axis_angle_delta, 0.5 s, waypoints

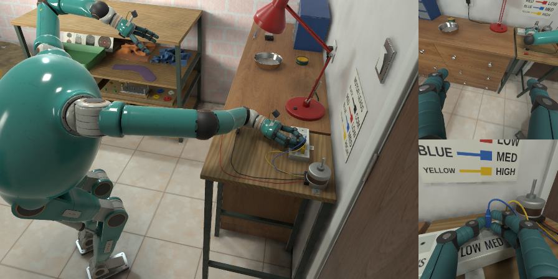R 732 -498 50, 46 -88 -9, -88 -46 6, 6, tips 0 -12 145, 12 12 146, -12 10 146. L 459 165 218, 66 -50 -55, -59 -81 3, 126, tips 0 75 145, 12 -74 147, -12 -74 147. Base. Camera -46 -1071 797, 42 64 -64, 85 -53 3

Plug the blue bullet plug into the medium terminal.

right position: 0.1 0.0 -0.6; rotation: 0.59 0.77 0.25 0.2; gripper: 0.0; thumb: 0.0 0.7 -0.3; index: 0.0 -0.6 -0.2; middle: 0.0 -0.6 -0.2
left position: 0.1 0.0 0.0
base: 0.0 0.0 0.0
